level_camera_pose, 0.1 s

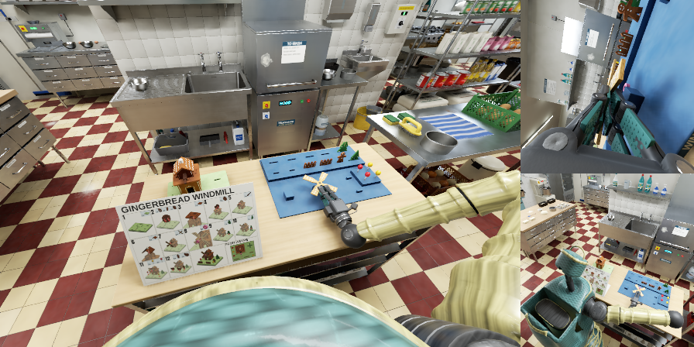R 290 655 545, -24 1 97, -1 100 -2, 4. Base. Head -8 45. Camera 1565, 0 71 71, 100 0 0
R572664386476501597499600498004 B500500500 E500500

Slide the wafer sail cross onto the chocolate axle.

R563661390476501597499600498000
